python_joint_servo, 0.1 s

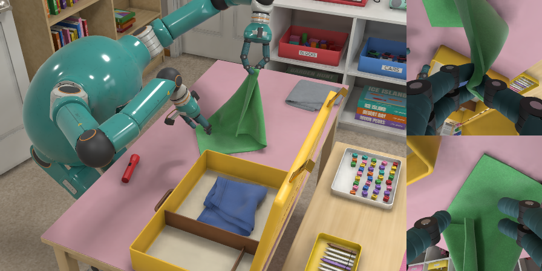R joints 118 71 -59 127 96 -72 -68, 452 -44 137, 21 43 -88, -90 43 0, 46, tips 0 -32 145, 12 31 146, -12 31 146. L joints 146 76 -86 87 -50 84 73, 548 147 265, 5 -45 -89, 90 41 -15, 0, tips 0 7 146, 12 -4 147, -12 -4 147. Torso joints 295. Base. Camera 986 -1166 978, -35 74 -58, 91 42 -1
right.servo_j([2.059, 1.239, -1.031, 2.220, 1.681, -1.259, -1.182])
right.gripper.move(0.046)
right.move_thumb(0.000, -0.032, 0.145)
right.move_index(0.012, 0.031, 0.146)
right.move_middle(-0.012, 0.031, 0.146)
left.servo_j([2.555, 1.326, -1.494, 1.519, -0.873, 1.473, 1.272])
left.gripper.move(0.000)
left.move_thumb(0.000, 0.007, 0.146)
left.move_index(0.012, -0.004, 0.147)
left.move_middle(-0.012, -0.004, 0.147)
torso.move(0.295)
base.move(0.000, 0.000, 0.000)

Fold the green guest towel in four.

right.servo_j([2.035, 1.183, -1.027, 2.135, 1.675, -1.221, -1.306])
right.gripper.move(0.028)
right.move_thumb(0.000, -0.023, 0.144)
right.move_index(0.012, 0.024, 0.145)
right.move_middle(-0.012, 0.025, 0.145)
left.servo_j([2.554, 1.326, -1.493, 1.520, -0.873, 1.473, 1.272])
left.move_thumb(0.000, -0.028, 0.122)
left.move_index(0.012, 0.022, 0.130)
left.move_middle(-0.012, 0.024, 0.129)
